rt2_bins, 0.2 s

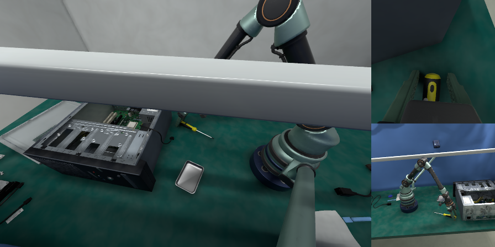R 434 162 764, 32 12 -94, 35 -94 0, 44. Camera 44 413 1256, 54 -40 -74, -60 -80 0

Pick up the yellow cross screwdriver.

0 127 128 128 128 128 128 124
